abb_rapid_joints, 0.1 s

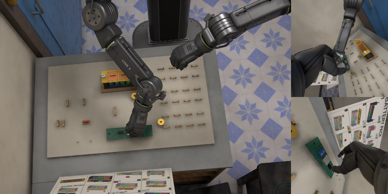R joints 47 16 -64 56 -1 -67 40, 638 -206 76, 1 -56 -83, 100 2 -1, 20, tips 13 16 105, 13 62 105, 5 36 62, -9 34 55, -18 32 50. L joints 74 35 -84 106 81 -45 -14, 484 -18 282, 12 -13 -98, -16 98 -15, 13, tips 12 -21 105, 13 -57 105, 6 -37 62, -8 -34 55, -18 -32 50. Torso joints 922. Base. Camera 961 -103 1364, -32 -3 -95, 7 100 -6
T_ROB_R: MoveAbsJ [46.6,15.5,-64.3,55.9,-1.0,-66.6,40.3], vmax, fine, tool0;
T_ROB_R: g_MoveTo 20.1;
T_ROB_R: Set_thumb [13.0,16.5,104.8];
T_ROB_R: Set_index [12.9,62.0,105.3];
T_ROB_R: Set_middle [5.3,36.2,62.3];
T_ROB_R: Set_ring [-8.6,34.3,54.9];
T_ROB_R: Set_little [-18.1,32.4,49.8];
T_ROB_L: MoveAbsJ [73.6,35.4,-83.8,105.9,80.6,-44.5,-14.3], vmax, fine, tool0;
T_ROB_L: g_MoveTo 13.4;
T_ROB_L: Set_thumb [12.4,-21.0,104.9];
T_ROB_L: Set_index [12.6,-57.3,105.1];
T_ROB_L: Set_middle [5.7,-36.6,62.0];
T_ROB_L: Set_ring [-8.0,-34.1,55.4];
T_ROB_L: Set_little [-17.6,-32.5,50.3];
Set_torso [921.7];
Set_base [0.0,0.0,0.0];

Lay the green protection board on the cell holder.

T_ROB_R: MoveAbsJ [46.8,13.6,-64.7,52.4,-2.5,-66.0,41.8], vmax, fine, tool0;
T_ROB_R: g_MoveTo 20.0;
T_ROB_R: Set_thumb [13.0,16.4,104.8];
T_ROB_R: Set_index [12.8,61.6,105.3];
T_ROB_R: Set_middle [5.3,36.2,62.4];
T_ROB_R: Set_little [-17.9,32.3,49.8];
T_ROB_L: g_MoveTo 13.2;
T_ROB_L: Set_thumb [12.6,-21.1,105.0];
T_ROB_L: Set_index [12.6,-57.8,105.2];
T_ROB_L: Set_middle [5.6,-36.6,62.2];
T_ROB_L: Set_ring [-8.1,-34.2,54.8];
T_ROB_L: Set_little [-17.4,-32.5,50.5];
Set_base [0.0,0.1,0.0];
